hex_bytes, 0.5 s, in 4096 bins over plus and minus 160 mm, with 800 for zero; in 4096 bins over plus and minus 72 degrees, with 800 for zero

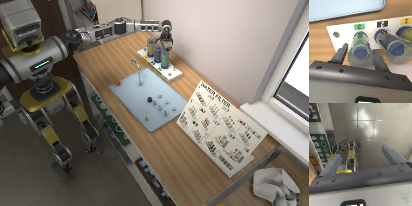R -608 813 582, 0 100 0, -67 0 -74, 110. L 75 970 1322, 0 100 0, -29 0 96, 65. Base. Camera 1111, 0 74 67, 100 0 0

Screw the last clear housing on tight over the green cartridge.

8008008008008008000008088057FC80080035A6DD800800800
